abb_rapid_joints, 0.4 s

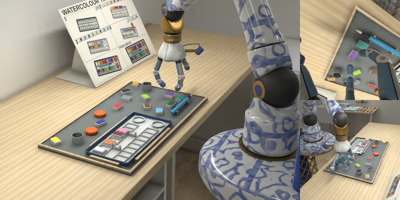R joints 38 30 8 101 -6 50 -113, 456 -247 57, -1 -1 -100, 7 100 -1, 100, tips 0 -112 126, 30 17 146, -24 14 147. Torso joints 528. Base. Camera -178 1164 716, 41 -81 -42, -89 -45 0
MoveAbsJ [38.0,30.0,8.2,101.0,-6.1,49.5,-113.0], vmax, fine, tool0;
g_MoveTo 100.3;
Set_thumb [0.0,-111.7,126.1];
Set_index [29.9,17.3,146.5];
Set_middle [-24.4,14.1,146.5];
Set_torso [527.6];
Set_base [0.0,0.0,0.0];

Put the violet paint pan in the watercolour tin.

MoveAbsJ [37.9,30.3,8.2,101.0,-6.2,49.2,-112.9], vmax, fine, tool0;
g_MoveTo 101.1;
Set_thumb [0.0,-112.0,126.0];
Set_index [28.0,16.3,146.5];
Set_middle [-27.3,16.0,146.5];
Set_base [0.2,0.1,0.0];
